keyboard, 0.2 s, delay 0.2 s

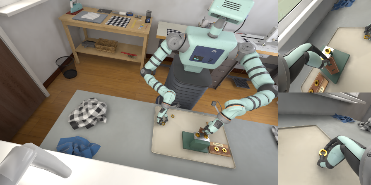R 237 793 398, 28 81 -52, -88 -1 -48, 11, tips 14 22 90, 15 55 91, 5 37 59. L 438 662 304, -8 98 19, 57 -11 82, 0, tips 12 -35 104, 14 -44 105, 5 -38 53. Base. Camera 1558, 7 76 65, 100 -9 0

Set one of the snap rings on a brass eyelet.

R> d1 r2 x11 L> d1 r2 w1
